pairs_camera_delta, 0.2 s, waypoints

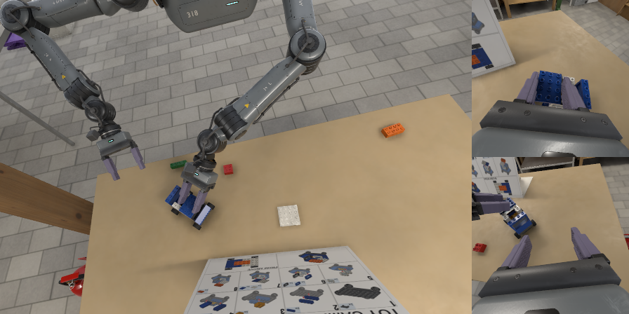R -352 46 779, 39 92 9, -92 39 -5, 79. L -142 144 726, -36 91 21, -83 -41 37, 47. Camera 785, -15 -47 -87

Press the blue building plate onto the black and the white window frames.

R: position x=+0 y=-2 z=+1 rotation rx=+0.1 ry=+0.0 rz=+0.0 | L: position x=+0 y=+0 z=+1 grip=+13
